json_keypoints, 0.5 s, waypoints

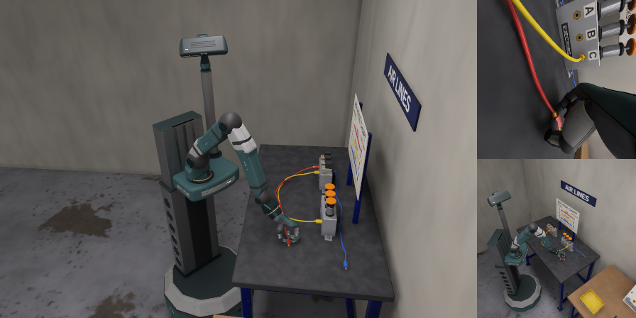R 596 91 1, 42 -38 -82, 67 75 0, 4, tips 18 31 107, 19 57 108, 7 44 68. Base. Camera 1401 -788 1190, -67 52 -53, 63 77 -5
{"arm": {"points": [544.7, 136.1, 100.2, 587.6, 81.9, 1.4, 603.4, 99.6, 1.4], "thumb": [18.1, 31.5, 107.1], "index": [19.0, 56.6, 108.5], "middle": [6.7, 43.9, 68.1]}, "base": [0.0, 0.0, 0.000]}

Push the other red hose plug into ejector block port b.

{"arm": {"points": [534.2, 150.8, 145.1, 582.4, 94.1, 50.5, 594.0, 110.3, 48.8], "thumb": [17.1, 33.1, 103.6], "index": [20.6, 46.6, 102.6], "middle": [6.7, 44.0, 63.5]}}
